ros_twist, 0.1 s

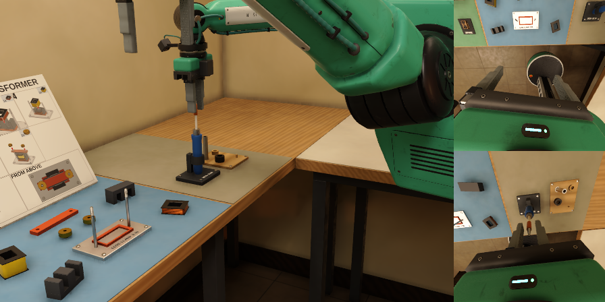R 662 32 187, 0 0 -100, 26 -97 0, 26. L 437 331 383, 0 0 -100, 0 -100 0, 110. Base. Camera -176 873 466, 63 -71 -32, -76 -65 -2

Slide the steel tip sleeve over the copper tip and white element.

right_twist: {linear: {x: 0.003, y: -0.003, z: 0.085}, angular: {x: 0.00, y: 0.00, z: 0.00}}
right_gripper: {position: 0.026}
left_twist: {linear: {x: 0.000, y: 0.000, z: 0.000}, angular: {x: 0.00, y: 0.00, z: 0.00}}
left_gripper: {position: 0.110}
cmd_vel: {linear: {x: 0.000, y: 0.000}, angular: {z: 0.00}}
